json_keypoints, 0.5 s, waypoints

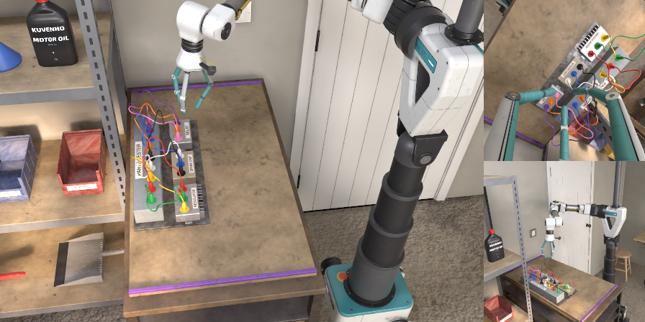R 634 -247 246, 11 1 -99, 98 15 11, 40, tips 0 -26 200, 23 14 200, -23 13 200. Base. Camera 682 1005 1229, -12 -71 -70, -99 15 2
{"arm": {"points": [621.2, -248.6, 365.1, 604.8, -251.6, 242.6, 663.8, -242.7, 249.1], "thumb": [0.0, -26.2, 199.6], "index": [23.3, 13.5, 199.6], "middle": [-22.5, 13.1, 199.5]}, "base": [0.0, 0.0, 0.000]}

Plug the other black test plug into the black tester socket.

{"arm": {"points": [511.3, -311.2, 316.7, 484.2, -320.5, 196.3, 540.9, -300.8, 197.0], "thumb": [0.0, -26.7, 198.9], "index": [23.5, 13.7, 199.6], "middle": [-22.4, 12.6, 199.9]}, "base": [0.0, -0.1, 0.000]}
